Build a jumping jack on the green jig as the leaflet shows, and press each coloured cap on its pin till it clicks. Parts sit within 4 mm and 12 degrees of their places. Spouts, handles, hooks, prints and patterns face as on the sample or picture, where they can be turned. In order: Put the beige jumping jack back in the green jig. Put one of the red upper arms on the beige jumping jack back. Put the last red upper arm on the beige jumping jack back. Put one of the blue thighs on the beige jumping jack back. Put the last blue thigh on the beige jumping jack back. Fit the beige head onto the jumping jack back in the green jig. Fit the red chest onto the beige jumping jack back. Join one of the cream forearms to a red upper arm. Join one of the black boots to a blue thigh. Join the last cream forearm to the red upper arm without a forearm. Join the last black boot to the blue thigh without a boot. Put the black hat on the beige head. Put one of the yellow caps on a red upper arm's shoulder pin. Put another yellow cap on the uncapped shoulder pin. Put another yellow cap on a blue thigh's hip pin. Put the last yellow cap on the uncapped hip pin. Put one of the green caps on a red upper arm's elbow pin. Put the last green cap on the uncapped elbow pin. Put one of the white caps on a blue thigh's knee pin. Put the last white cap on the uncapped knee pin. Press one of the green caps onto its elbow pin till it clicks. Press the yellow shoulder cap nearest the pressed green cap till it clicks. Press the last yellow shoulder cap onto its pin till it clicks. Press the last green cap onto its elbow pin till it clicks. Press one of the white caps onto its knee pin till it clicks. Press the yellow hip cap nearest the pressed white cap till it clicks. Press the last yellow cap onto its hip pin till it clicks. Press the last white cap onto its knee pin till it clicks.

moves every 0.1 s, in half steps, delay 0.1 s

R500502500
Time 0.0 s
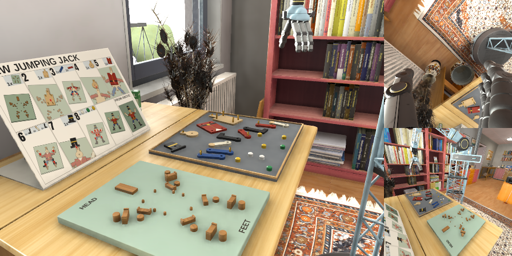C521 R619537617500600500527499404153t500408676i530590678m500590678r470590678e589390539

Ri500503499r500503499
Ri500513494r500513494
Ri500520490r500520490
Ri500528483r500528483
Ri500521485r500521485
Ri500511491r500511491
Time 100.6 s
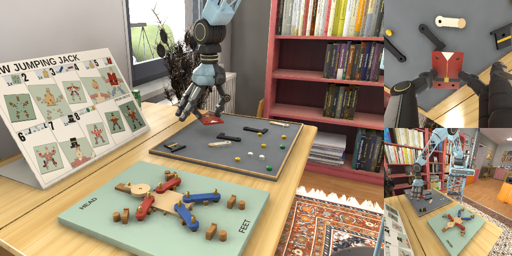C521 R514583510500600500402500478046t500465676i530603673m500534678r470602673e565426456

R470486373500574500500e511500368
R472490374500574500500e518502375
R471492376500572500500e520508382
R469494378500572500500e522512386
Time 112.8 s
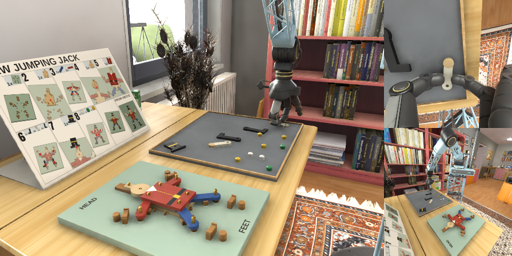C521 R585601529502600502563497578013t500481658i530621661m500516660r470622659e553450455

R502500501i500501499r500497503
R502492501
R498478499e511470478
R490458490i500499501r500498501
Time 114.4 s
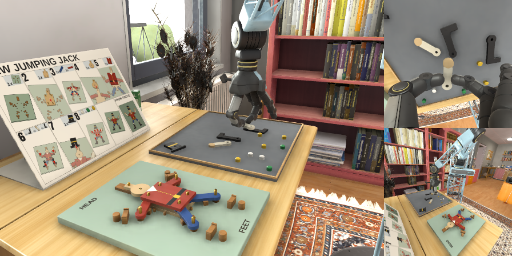C521 R540584481502600502574497567013t500480657i530617663m500516660r470617663e568438403

R403494394499508502500e532512432
R405496396499508502500e529516439
R402498396499510502500e524522446
R404498397498510503500e520526451
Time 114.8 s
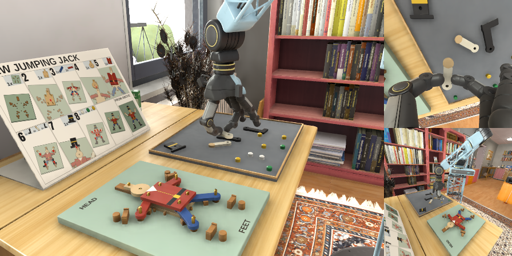C521 R521583460502600502578497562013t500480657i530617663m500516660r470617663e574442388

R402500396498508503500e516530457
R407504397499508502500e511532464
R409506401499508502500e505534472
R416514408497508500500e502536477
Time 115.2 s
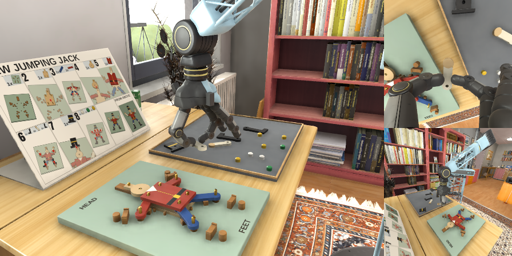C521 R501582439502600502582497557013t500480657i530617663m500516660r470617663e576451378

R425520419498508503500e496536485
R446532445e493532493
R470538469e492526497
R490528490
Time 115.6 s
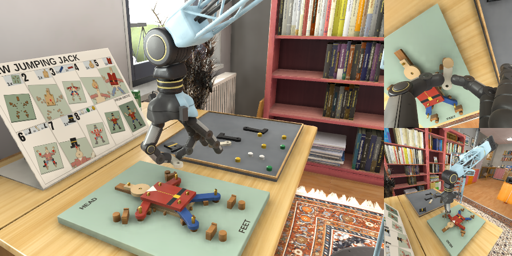C521 R487587424501600502585498553013t500480657i530617663m500516660r470617663e575461375

hold
hold
hold
R500508500500502500500
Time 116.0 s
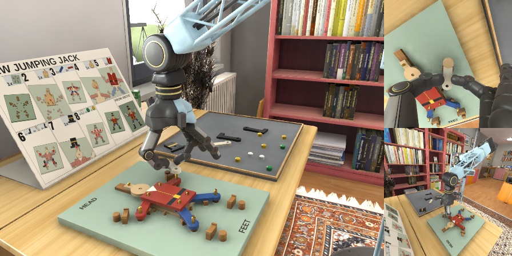C521 R486589423500600501585499553013t500480657i530617663m500516660r470617663e574463375

R500514500
R502514501
R500512503
hold
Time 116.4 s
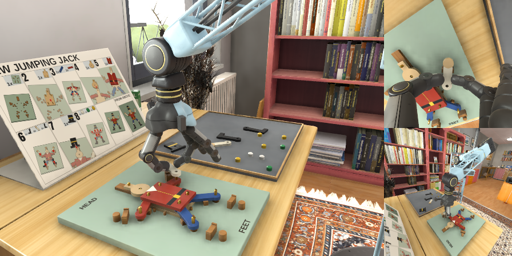C521 R487591423501600501585499553013t500480657i530617663m500516660r470617663e574464375

hold
hold
R500512500
R500522500
R500520500
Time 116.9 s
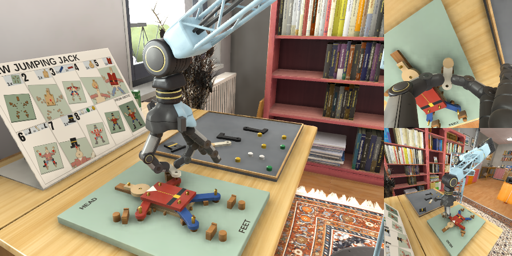C521 R487592423500600501585499553013t500480657i530617663m500516660r470617663e573465375

hold
hold
R500502500
hold
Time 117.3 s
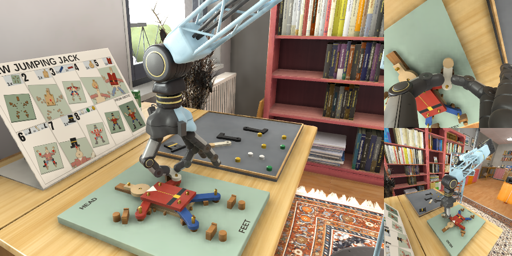C521 R487594423501600501585499553013t500480657i530617663m500516660r470617663e573466375

hold
R498502499
hold
R500504500
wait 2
Rm500499500
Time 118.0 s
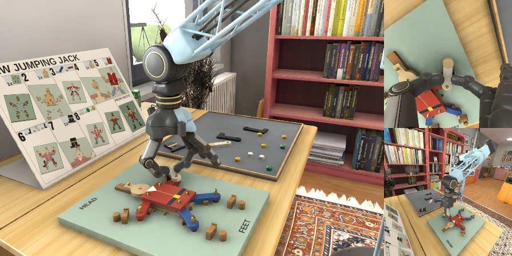C521 R486595423500600501585499553013t500480658i530617663m500516660r470617663e573466375

R500504500t500501500m500500501
Rt500499500m500501500
hold
Rt500498500m500502500
Rt500498500m500502500
R500498500t500498500i500501499m500503500r500501499
R504478505t500499500i500504497r500504497
R513454516500498500500i500506495r500506496
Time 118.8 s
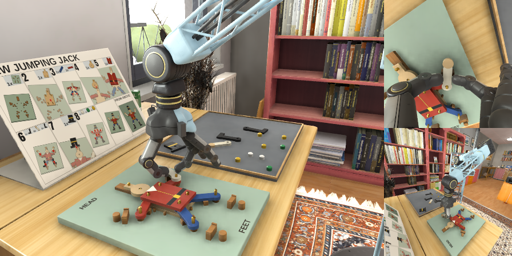C521 R486594423501600501585499553018t500478658i530617663m500519660r470617662e573466375

R535446547500494500500r500506496e517438507
R559458579500490500500i500503497e513434516
R576476601501488498500i500504496r500501499e506436526
R583488611500486497500e499440536
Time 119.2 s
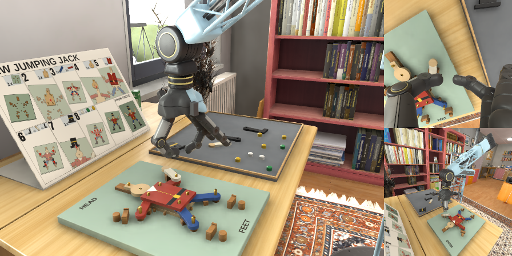C521 R495585434500600501582499557019t500478658i530621660m500520660r470623658e575457377

R585500615501486498500r500502498e493448544
R587504616501486498500i500503497e490454549
R589506617501484498500e486458554
R589508617501484498500r500503497
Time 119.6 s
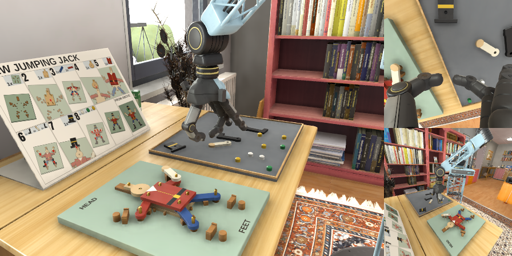C521 R513584457500600501576499565019t500478658i530621661m500520660r470623659e573447386

R589512617502486497500i500503497
R587514616502486497500e478472573
R587516616502486497500i500503497e475478576
R587516616501486498500i500503497e475480583
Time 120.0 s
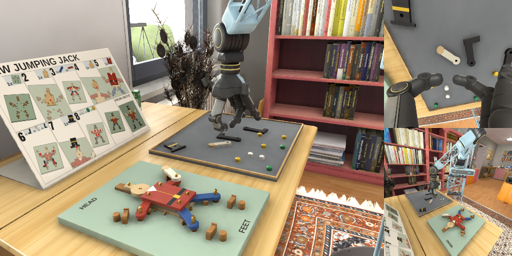C521 R531586481501600502568498573019t500478658i530619662m500520660r470622659e568441400

R585516612501486498500i500503497e476484586
R583520608501486498500i500506494e477490587
R577522599501488498500e480496584
R568526590501490498500e480502579
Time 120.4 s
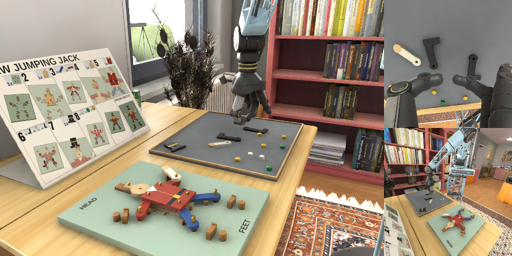C521 R548589503502600502561498579019t500478658i530618663m500520660r470622659e561439419

R548530566503492500500e484508560
R531532539
R514524515501498498500
hold
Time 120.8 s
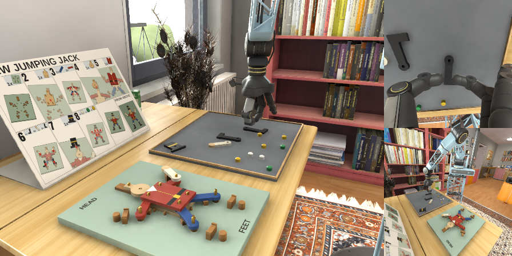C521 R557595515502600502557497582019t500478658i530619662m500520660r470622659e557443434

hold
hold
hold
R500516500
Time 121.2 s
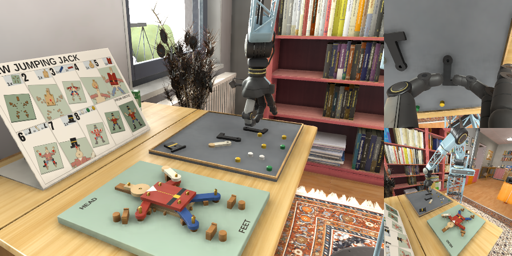C521 R558595515502600503557497582019t500478658i530619662m500520660r470622659e556444434

R500528500
R500532500
R500526500
R500518500
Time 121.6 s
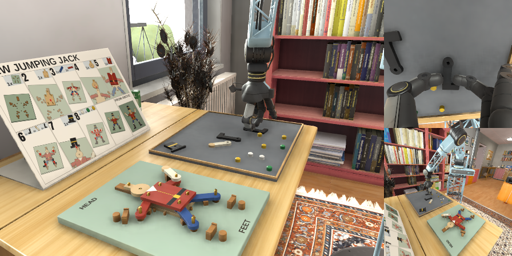C521 R557600515503600503557496582019t500478658i530619662m500520660r470622659e555446436

hold
hold
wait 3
Rt500503500m500496500r500502498
Rt500505500m500495500
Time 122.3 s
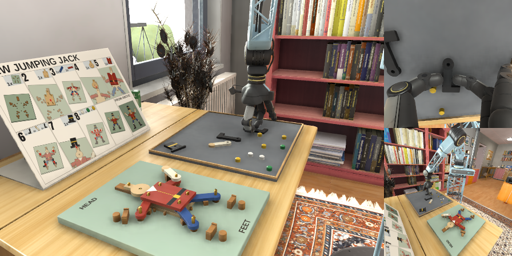C521 R557601515502600503557496582019t500478658i530619662m500520660r470622659e554448436

Rm500495500
Rt500504500m500495500
Rt500499500i500505495m500498499
Ri500504497r500501499
Rt500500499i500503498r500500499
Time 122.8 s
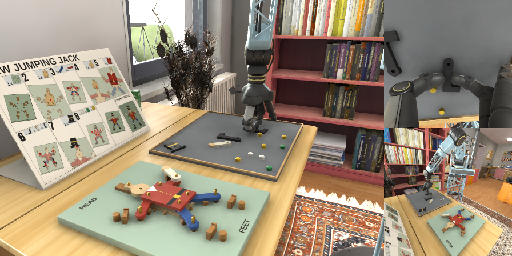C521 R557601515502600503557496582012t500481658i530619662m500516661r470621660e554448436

Rt500502499i500502498m500498499r500499500
R500496500
R500486500i500499501
R499468494i500496503e518466478
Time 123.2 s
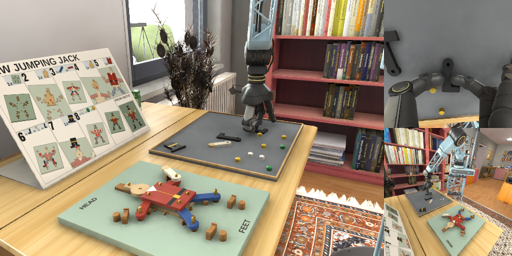C521 R557601515502600503557496582012t500480658i530620661m500516660r470616665e554448436

R498450486i500497503r500505496e526452467
R489446460i500499501e535444447
R477456425500498500500i500499500e543446423
R467472395i500501499e546456400
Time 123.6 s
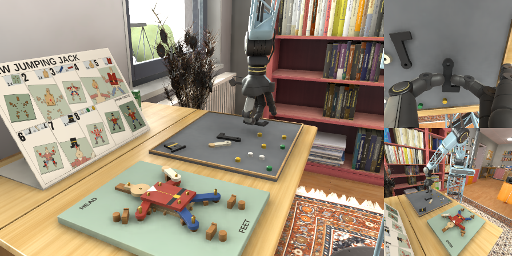C521 R556592512502600503557497582012t500480658i530618663m500516660r470617664e558440431

R461480379500496500500e549464393
R460486373i500499500e553468395
R460488371497496500500e558472399
R459490368497496500500e560476403
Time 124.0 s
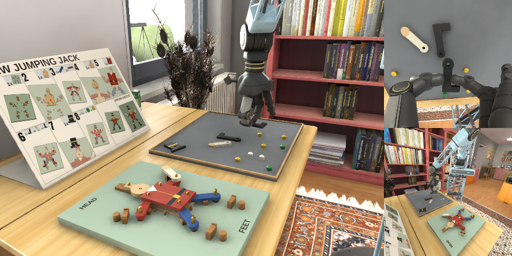C521 R549587489502600503555496583012t500480658i530618662m500516660r470618663e567434410

R457490367e563480405
R457490367500496500500e564484410
R459494368e563490415
R458494369499496502500e561494421
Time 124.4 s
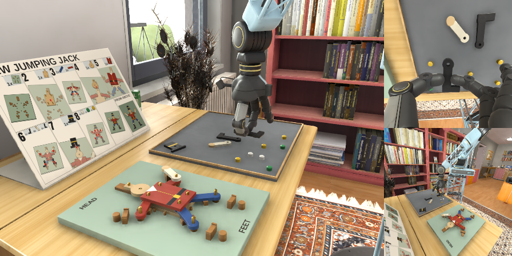C521 R540584462502600503553497585012t500480658i530616663m500516660r470618663e578433391

R458496369497496500500e559498427
R457498367e558502433
R459500368497496500500e555506436
R460502371
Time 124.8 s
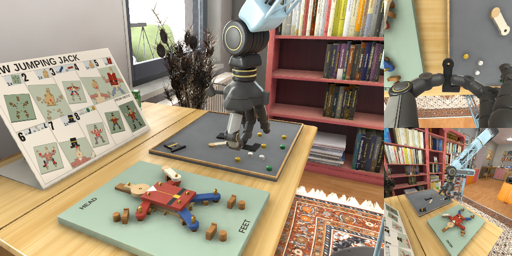C521 R531583435502600502551497586012t500480658i530616663m500516660r470618663e589434375

R461506376499496502500
R461512382
R465518391e530526458
R474528415499498502500
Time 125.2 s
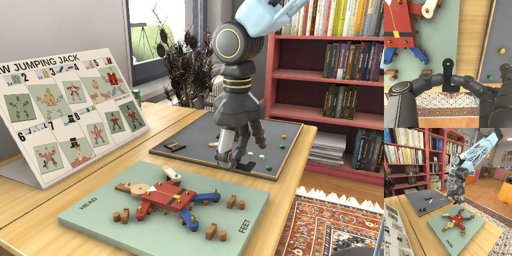C521 R523583409501600502549497587012t500480658i530616663m500516660r470618663e597439364

R484536447
R492532477
R496518495
hold
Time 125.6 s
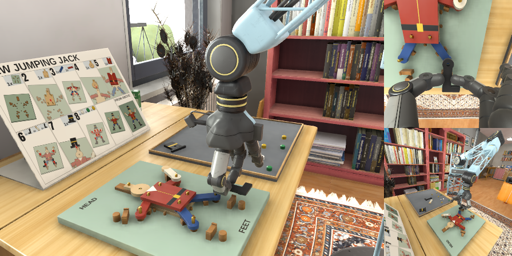C521 R519589397501600502549497587012t500480658i530616663m500516660r470618663e598446358

R500502503
hold
hold
hold
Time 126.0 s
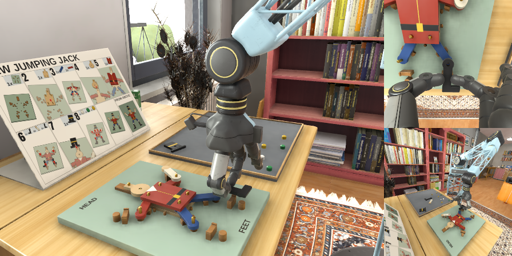C521 R519590397500600502549498587012t500480658i530616663m500516660r470618663e598446359

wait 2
R502506501500498497500
R502510501
R499514502500498497500
R500512500
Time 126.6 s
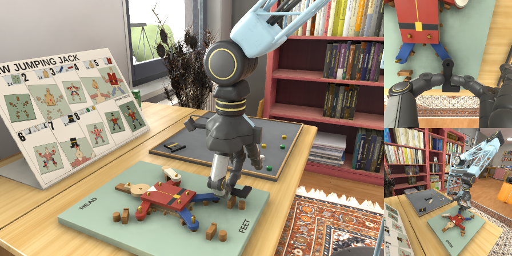C521 R519591397502600502548498588012t500480658i530616663m500516660r470618663e597447359

hold
hold
hold
R500512500
R500522500
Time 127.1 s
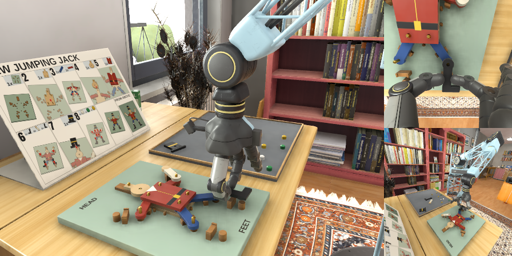C521 R519592397502600502548498588012t500480658i530616663m500516660r470618663e596448359

R499520502500502500500
hold
hold
R500502500
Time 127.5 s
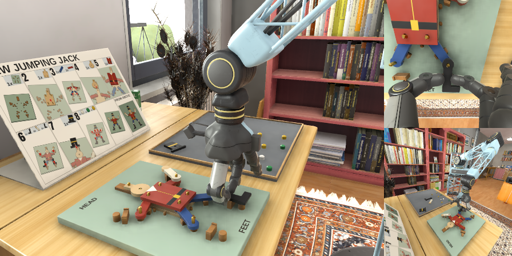C521 R519594397502600502548498588012t500480658i530616663m500516660r470618663e595449359

Rt500501499m500499500r500502499
Rr500501500
R500504500t500499500m500501500
hold
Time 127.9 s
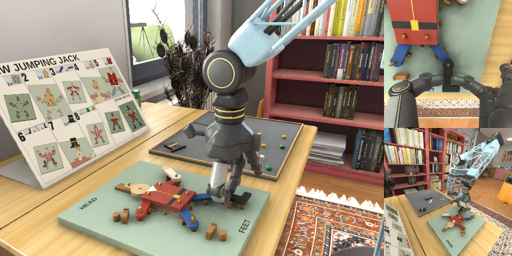C521 R519594397502600502548498588013t500480658i530616663m500516660r470619662e595449359

Rt500498500m500502500r500499501
Rt500498500
Rt500497500i500501499m500503500r500501499
R500498503t500499500i500505497m500503500r500504497
R500480507500498500500i500506496r500505496
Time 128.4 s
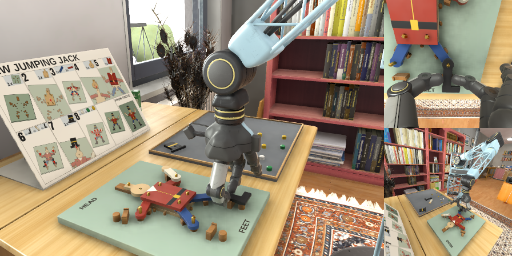C521 R519595397502600502548498588018t500478658i530616663m500518660r470618663e595450359

R502458518500496500500i500506496r500506495e518462506
R503450551500488500500i500503497e509450521
R505458587500478500500i500502498e490446542
R504472616500472500500r500502498e470448560
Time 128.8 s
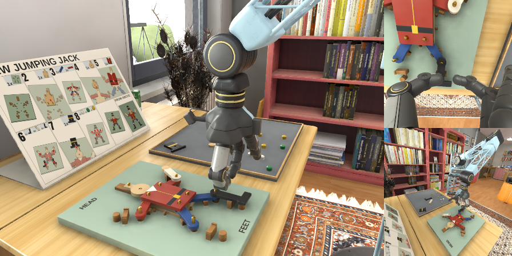C521 R520587404502600502543498590020t500478658i530623658m500520660r470623658e596445361

R506486627500470500500r500501499e461454568
R506496632502468501500i500501499e454462575
R506500637502466501500e452466581
R505500638502466501500e451470586
